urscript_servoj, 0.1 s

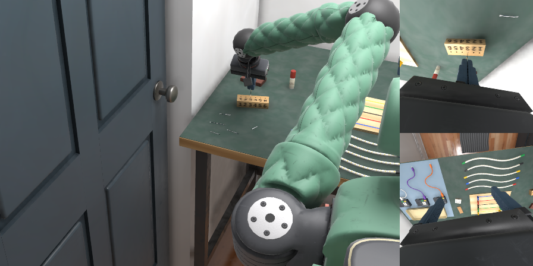R joints 110 32 -90 101 108 -96 70, 733 -44 321, 0 0 -100, 0 100 0, 110. L joints 116 -16 134 86 86 48 108, 954 429 80, 41 -3 -91, 8 100 0, 0. Torso joints 558. Camera -685 177 1056, 79 20 -58, 26 -97 2
servoj([1.9161, 0.5581, -1.5780, 1.7699, 1.8844, -1.6812, 1.2275]) # right
rq_move(0) # right
servoj([2.0268, -0.2848, 2.3460, 1.5056, 1.4990, 0.8327, 1.8782]) # left
rq_move(254) # left
set_torso([0.558])

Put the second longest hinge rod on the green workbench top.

servoj([1.9951, -0.2914, 2.2941, 1.4447, 1.3322, 0.9550, 1.9672]) # left
rq_move(253) # left
